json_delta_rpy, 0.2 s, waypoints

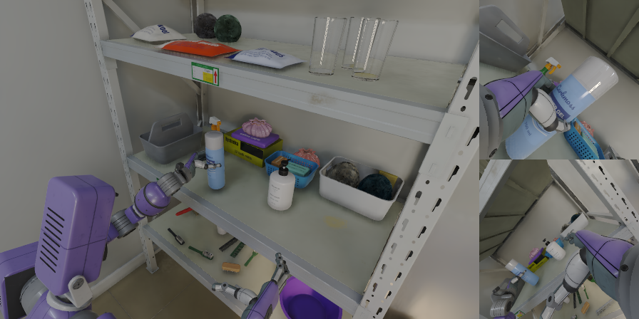R 437 -341 1116, 42 90 -13, 91 -42 8, 96, tips 15 -36 107, 21 129 107, 4 130 108, -13 130 105. L 767 81 1104, 84 -53 -7, -53 -83 -14, 57, tips 14 -9 124, 21 -81 125, 3 -81 125, -13 -79 121. Camera 105 -577 1661, 67 54 -51, 64 -77 3

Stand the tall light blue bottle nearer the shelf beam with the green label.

{"right": {"position": {"x": -0.3, "y": -0.1, "z": -0.3}, "rotation": {"roll": 0.0, "pitch": -0.1, "yaw": 0.1}, "thumb": {"thumb_x": -0.3, "thumb_y": 0.1, "thumb_z": -0.4}, "index": {"index_x": -0.1, "index_y": 0.5, "index_z": 0.0}, "middle": {"middle_x": 0.1, "middle_y": 0.0, "middle_z": -0.1}, "ring": {"ring_x": 0.1, "ring_y": 0.2, "ring_z": -0.1}}, "left": {"position": {"x": -22.0, "y": -2.2, "z": -16.0}, "rotation": {"roll": 0.0, "pitch": 0.3, "yaw": 0.0}, "grip": 0.44, "thumb": {"thumb_x": 5.5, "thumb_y": -41.5, "thumb_z": -10.0}, "index": {"index_x": 0.3, "index_y": 22.0, "index_z": -4.0}, "middle": {"middle_x": 0.9, "middle_y": 12.8, "middle_z": -2.8}, "ring": {"ring_x": 0.5, "ring_y": 6.2, "ring_z": -0.8}}}
